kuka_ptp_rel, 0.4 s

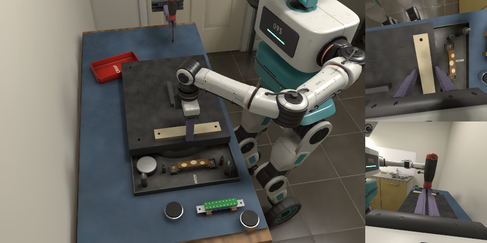R joints 111 94 -116 102 -4 66 -94, 420 -279 275, 27 96 -6, 96 -27 0, 5. L joints 92 20 -88 76 -89 93 -140, 534 93 97, 0 0 -100, 27 96 0, 61. Torso joints 363. Base. Camera 901 807 1020, -30 -61 -74, -90 43 1

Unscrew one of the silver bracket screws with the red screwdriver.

R: PTP_REL {A1 0.02, A2 0.09, A3 0.03, A4 0.07, A5 -0.04, A6 0.01, A7 0.03}
R: GRIP(0.3)
L: PTP_REL {A1 2.03, A2 0.03, A3 1.06, A4 -0.14, A5 1.42, A6 2.12, A7 4.48}
L: GRIP(54.5)
